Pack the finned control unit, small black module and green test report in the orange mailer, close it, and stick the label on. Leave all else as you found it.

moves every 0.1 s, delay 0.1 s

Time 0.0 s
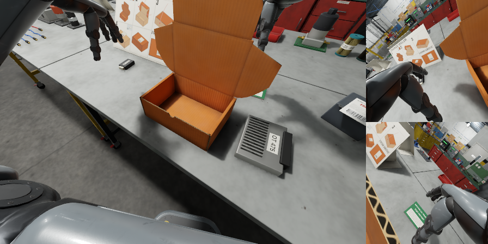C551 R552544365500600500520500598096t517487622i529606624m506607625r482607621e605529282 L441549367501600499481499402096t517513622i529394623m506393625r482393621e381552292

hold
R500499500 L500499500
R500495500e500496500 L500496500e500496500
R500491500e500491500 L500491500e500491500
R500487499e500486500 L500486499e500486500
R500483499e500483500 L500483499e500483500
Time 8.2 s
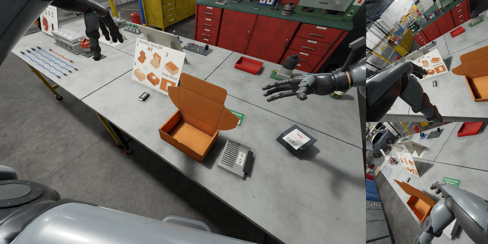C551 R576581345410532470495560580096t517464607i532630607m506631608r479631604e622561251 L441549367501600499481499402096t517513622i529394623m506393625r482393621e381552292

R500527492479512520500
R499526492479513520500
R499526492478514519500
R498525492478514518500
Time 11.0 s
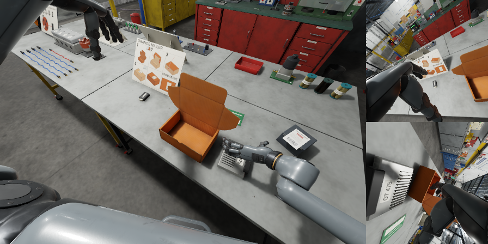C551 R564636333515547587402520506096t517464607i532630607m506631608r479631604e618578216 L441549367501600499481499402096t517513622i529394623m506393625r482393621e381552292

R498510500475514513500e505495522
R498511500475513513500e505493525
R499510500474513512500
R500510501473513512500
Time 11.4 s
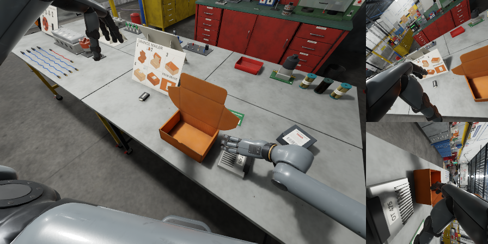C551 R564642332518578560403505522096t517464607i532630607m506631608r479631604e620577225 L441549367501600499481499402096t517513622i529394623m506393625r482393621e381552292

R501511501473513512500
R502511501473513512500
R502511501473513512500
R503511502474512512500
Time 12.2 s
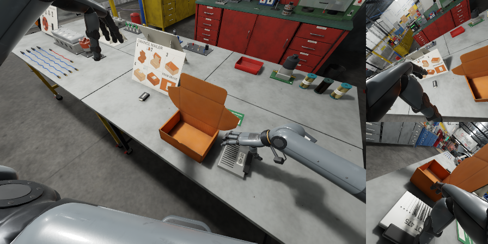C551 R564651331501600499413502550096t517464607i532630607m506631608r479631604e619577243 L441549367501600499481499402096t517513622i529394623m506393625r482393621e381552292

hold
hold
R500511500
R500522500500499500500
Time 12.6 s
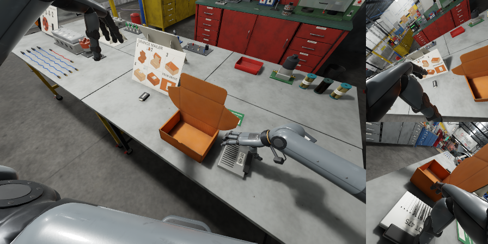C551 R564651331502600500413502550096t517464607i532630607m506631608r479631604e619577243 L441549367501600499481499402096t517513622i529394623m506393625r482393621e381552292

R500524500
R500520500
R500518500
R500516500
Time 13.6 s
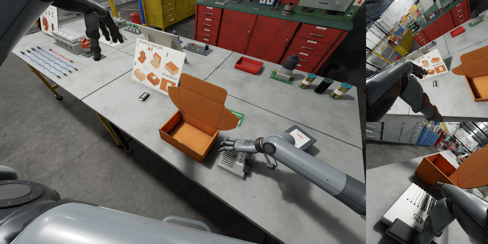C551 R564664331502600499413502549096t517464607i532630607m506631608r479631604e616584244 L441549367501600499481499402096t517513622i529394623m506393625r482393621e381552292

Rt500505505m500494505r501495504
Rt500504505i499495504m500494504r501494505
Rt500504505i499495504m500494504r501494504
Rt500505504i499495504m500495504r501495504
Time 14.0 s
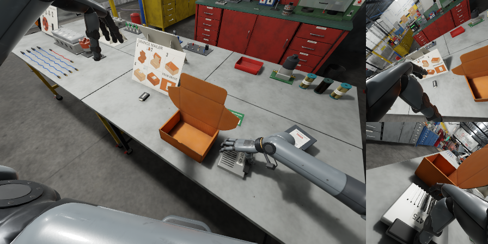C551 R564664331502600499413502549096t517470612i531623612m506625613r480625609e616584244 L441549367501600499481499402096t517513622i529394623m506393625r482393621e381552292

Rt500501501i499495504m500495504r501495504
R500501500t499502500i500497501m500498500r501495504
R500502500t500504502m500499499
R501503499t500507503i500497501m500499500r500499500
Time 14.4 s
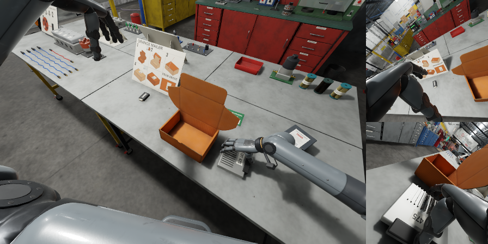C551 R564664331501600500413501549096t517471614i531620615m506621616r481619614e616584244 L441549367501600499481499402096t517513622i529394623m506393625r482393621e381552292

R501503499t500507504r500499500
Rm500498501
Rr500499500
hold
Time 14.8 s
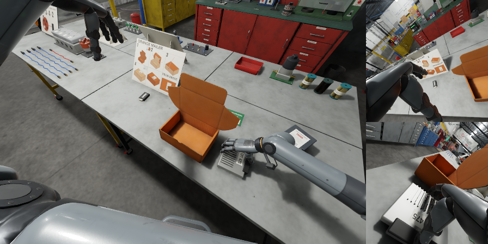C551 R564664331502600500413502549096t517472615i531620615m506621616r481619614e616584245 L441549367501600499481499402096t517513622i529394623m506393625r482393621e381552292

hold
Rr499500500
R501503499500502500500
R500503498499508500500
R500503497499515500500
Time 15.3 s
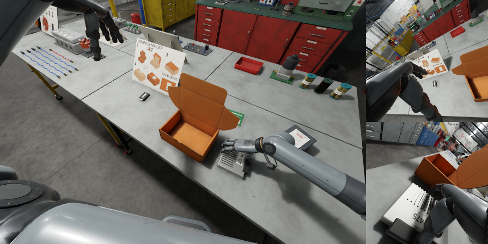C551 R564664331501600500413501550096t516472615i531620615m506621616r481620613e616584244 L441549367501600499481499402096t517513622i529394623m506393625r482393621e381552292

R500503497500519500500t503507504m500498501
R500503496500520500500
R500504496499520500500t505507504i500499501r500498501
R500505496499520501500
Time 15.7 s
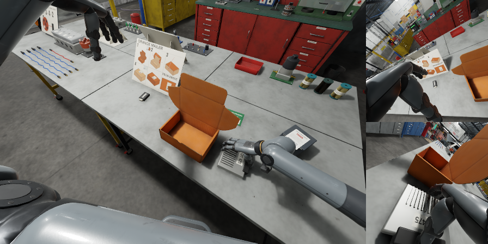C551 R564664330502600500427501568096t515472615i531619615m506624615r481621613e616586239 L441549367501600499481499402096t517513622i529394623m506393625r482393621e381552292

R500505496499520501500t502505503i500497501m500495502
R501505496499520500500
R502504496500521500500
R501504496500521500500t502505502i500498501m500495502r500499500
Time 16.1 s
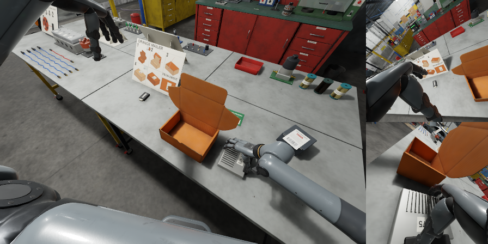C551 R563663329501600499448502586096t515474616i530617616m506623615r481620613e613592231 L441549367501600499481499402096t517513622i529394623m506393625r482393621e381552292

R501504496500520500500t502506502i500498501
R501504496500520500500
R501504495500520501500t502507503i500498501m500494502
R500504495500520501500t502507504i500498501
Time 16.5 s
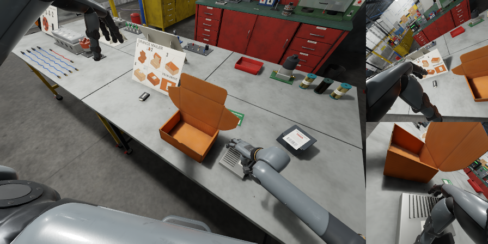C551 R563663328501600498474502597096t514477617i530615617m506623615r481618613e606601224 L441549367501600499481499402096t517513622i529394623m506393625r482393621e381552292

R500504495500520500500
R501504495500520500500t502509504i500498501
R500504495500520500500t503510504i500498501m500495502
R500504495500520500500t503510504i500498501
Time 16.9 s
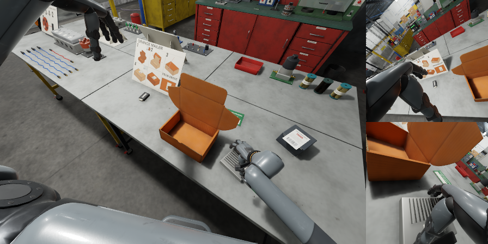C551 R562663326500600498498502600096t513478618i530613618m506621616r481618613e597608220 L441549367501600499481499402096t517513622i529394623m506393625r482393621e381552292

R500504495501520500500t503510504i500498501m500494502
R500504495501520500500t503510504i500498501
R500504494500520500500t503511504i500498501
R500504494500520500500t503511504i500498501r500499501
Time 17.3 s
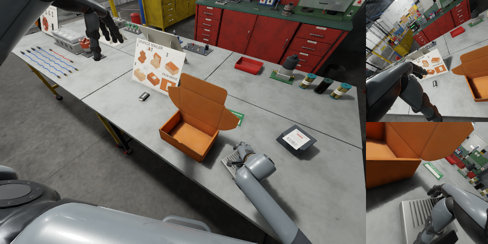C551 R562663324499600498529502596096t513482619i530610619m506620616r481618613e587614217 L441549367501600499481499402096t517513622i529394623m506393625r482393621e381552292

R500504495501520500500t503512504i500498500m500494502
R500504495501519500500t503512504i500498500
R500504496501513499500t503512504i500498500m500494502r500498501
Rt503512504m500494502
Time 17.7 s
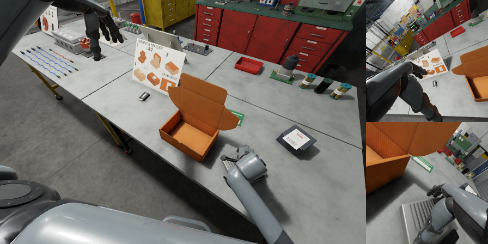C551 R561662323498600498551502586096t513485620i529607620m506619616r481618614e577619217 L441549367501600499481499402096t517513622i529394623m506393625r482393621e381552292

Rt504513504i500498501r500498501
Rt504514504m500493502
R501500500500500500500
Rt504503502i501506498m500498500r499503498
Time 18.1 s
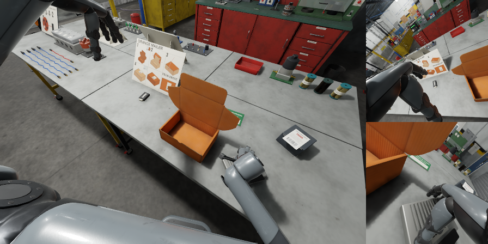C551 R561662322498600498557502582096t512487621i529605621m506619617r481616615e576619217 L441549367501600499481499402096t517513622i529394623m506393625r482393621e381552292

R501502500t503484494i502517491m500506495r499509494
Rt502470484i503523487m500511493r499513491
Rt502473483i502517489m500512492r499511492
Ri501509493m500508494r499507494
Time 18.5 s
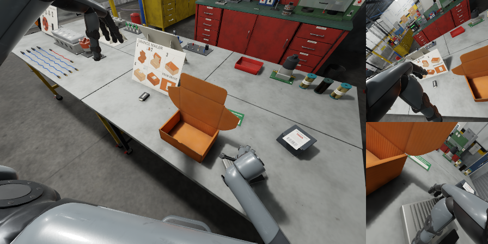C551 R561662322498600498556503583096t516478617i531621613m506623613r480624610e576619217 L441549367501600499481499402096t517513622i529394623m506393625r482393621e381552292

Rt499484489
Rt498482490i500501499
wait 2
Rt500499498
hold
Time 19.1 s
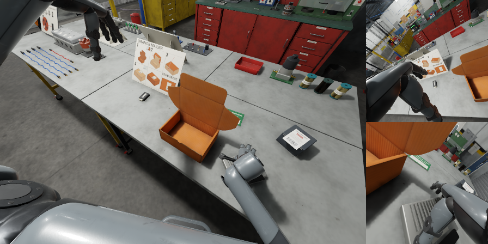C551 R561662322498600498557502582096t517464607i532630606m506631607r479631604e576619216 L441549367501600499481499402096t517513622i529394623m506393625r482393621e381552292

R500499500
R500491499501501500500
R501481499
R501475499
R500475499
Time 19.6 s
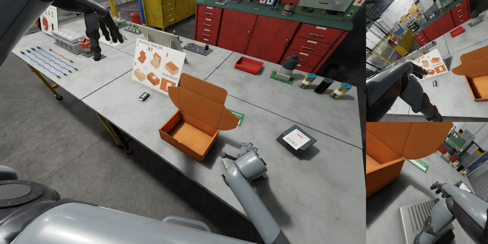C551 R561657322498600499557501582096t517463606i532630606m506631607r479631604e576619216 L441549367501600499481499402096t517513622i529394623m506393625r482393621e381552292

R499484500
hold
hold
hold
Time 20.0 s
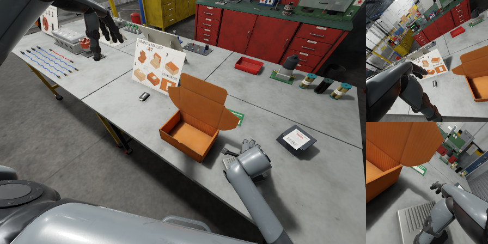C551 R561651322498600499557502582096t517463606i532630606m506631607r479631604e576619217 L441549367501600499481499402096t517513622i529394623m506393625r482393621e381552292

Lt505497501i500498499m500499500
Lt534477502i501491496m500492499r500497499
Lt557447490i503475486m500481496r499488495
Lt552421469i504467476m500466486r498476488
Lt515413454i503474478m500469484r497474484
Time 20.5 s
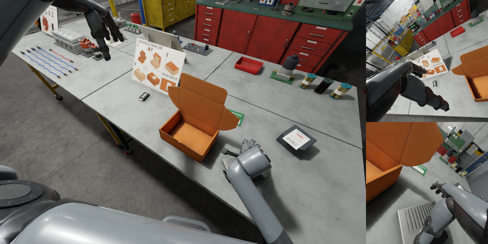C551 R561651322498600499557502582096t517463606i532630606m506631607r479631604e576619217 L441549367501600499481499402091t553491623i530384619m506384623r482388619e381552292

Lt486436463m500481487r498477483
Lt479467481i501495494m500490491r499487488
Lm500493493r499493493
Lt493495498m500495495
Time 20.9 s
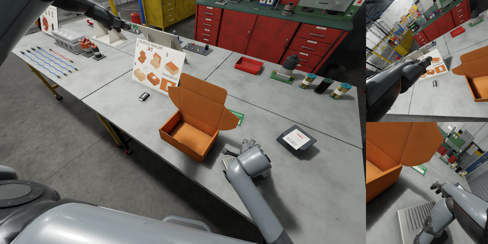C551 R561651322498600499557502582096t517463606i532630606m506631607r479631604e576619217 L441549367501600499481499402031t567402576i533358597m506352607r478358600e381552292

Rt504502502i500501500 Lt494496499
Rt533524511i500504498m500504501r500501500
Rt561561504i501507495m500511500r500505499 Lt498499499
Rt559596483i501509492m500515498r499506498
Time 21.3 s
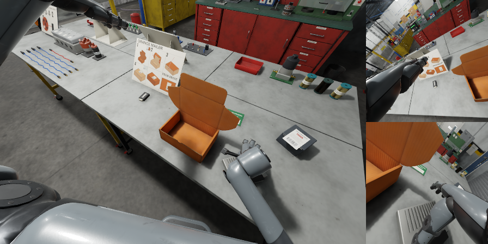C551 R561651322498600499557502582096t527469611i532632606m506632607r479631604e576619217 L441549367501600499481499402029t559397574i533358596m506347602r478355597e381552292

Rt517609461i501506495m500516494r499510495
Rt481582463r499506497
Rt471543480i500502498m500504498
Ri500503498m500501499r500502498
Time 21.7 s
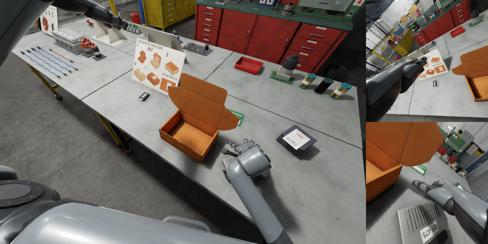C551 R561651322498600499557502582042t578588580i533640599m506652602r478642599e576619217 L441549367501600499481499402028t558397574i533358596m506347602r478355597e381552292

Rt491505499
R503500498500500502500 L504501504507501501500
R506499496501500505500i500500499 L511504512518502502500
R509499494502501508500t500500499i500501498 L518506517527503503500
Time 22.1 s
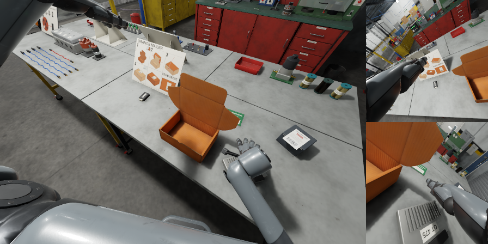C551 R562651321497600499557502582029t559603574i533643596m506653601r478644597e576619217 L442549367500600503480503402028t558397574i533358596m506347602r478355597e381553292

R509499493502501510500t501500500 L521506516530504505500
R509499493502500510500t499500500i500501498 L521506514530505506500
R509500493502500510500 L521507511528506507500
R509499494502501509500i500502497 L521507509527507508500
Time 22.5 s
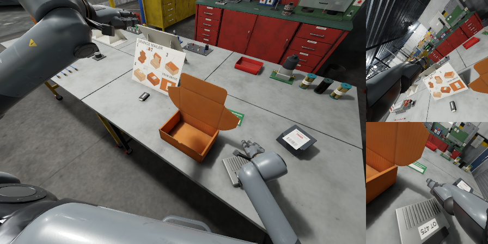C551 R565651319484599502557508582028t559603574i533641599m506653601r478644597e576617211 L449551376495590543473540412029t558397574i533358596m506347602r478356597e379561288

R508497495501500509500e505494489 L521507507526508509500
R508496494501500509500i500503497e507494491 L521507504525509510500
R508497494501500508500e505495491 L522507502525509511500
R508496494501500508500i500503497e502496492 L523508501525509512500
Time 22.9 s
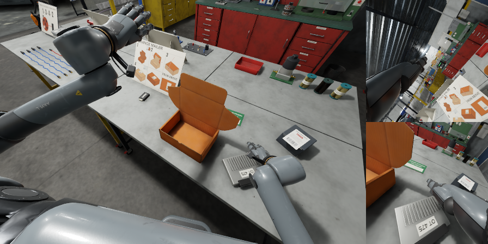C551 R568650317472596504556513582027t557603574i533641599m506653601r478644597e578615205 L457553379492570571460563433029t558397574i533358596m506347602r478356597e380570285

R508496495500500508500i500502498e502495493 L523509499524510513500
R508496495500500509500 L524510497523511514500
R507494496500500508500 L525510495523511515500
R507493495499500507500 L526511494522511515500
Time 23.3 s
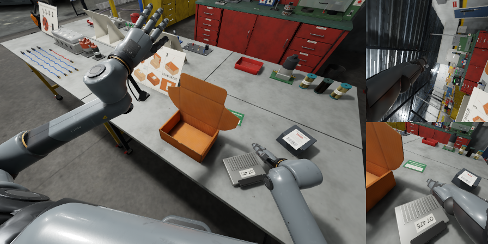C551 R571649314459591504554520582029t557603574i533644595m506653601r478644597e579613202 L469555379495535594438572470029t558397574i533358596m506347602r478356597e384583281

R507494495499500507500i500499500 L525511493520510515500
R507494496499500508500 L523511492518510515500
R506494496499500508500i500499501 L521510492516509514500
R507493496498501507500 L521512492514509513500
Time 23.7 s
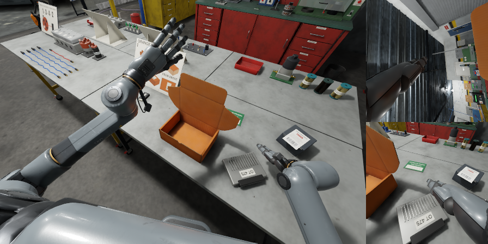C551 R573646312448586504551527581028t557603574i533643596m506653601r478644597e581612200 L480558376506505600421561502029t558397574i533358596m506347602r478356597e393600276

R507492496497501507500 L522513491514509514500e571550475
R507490497496501508500 L525514488516510517500e556531481
R507490497495501508500 L530515484518512519500
R507490497495501508500 L531517482518513520500
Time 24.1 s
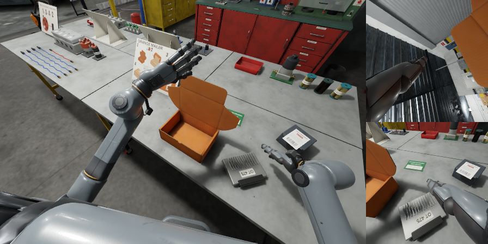C551 R576642311439579501549536579028t557603574i533643596m506653601r478644597e582611201 L490563371522484596412539526029t558397574i533358596m506347602r478356597e419619266

R506490497496501508500 L532518480518513521500
R506490498495501507500 L533518479518513521500
R506490500493502506500 L534519477517514522500
R506490501492503506500 L535522476517514523500
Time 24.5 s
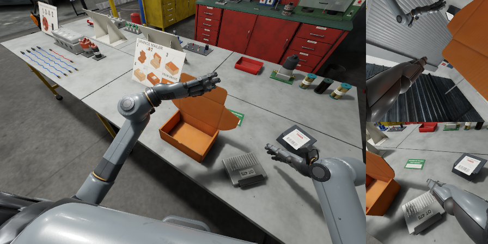C551 R578637309430571497545547576028t557603574i533643596m506653601r478644597e585611204 L505570361546469583413501549029t558397574i533358596m506347602r478356597e421620267

R505491502492503506500 L534524475517513523500
R504491502492503505500 L533524474516513522500
R504491501492503505500 L533525473516514523500e491487526
R504492502492503505500 L533527473516513524500
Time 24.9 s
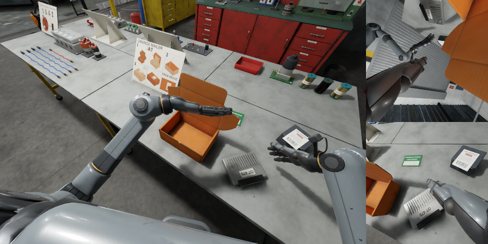C551 R580633310424564493544560567028t557603574i533643596m506653601r478644597e589611209 L521580349571470563430460559029t558397574i533358596m506347602r478356597e415615275

R503494504492504504500 L533528473515513524500
R502496506491505503500 L532529473515513524500
R502496506491505503500e511496514 L530531473516512524500
R501496506492504503500e516490511 L528532473516512524500
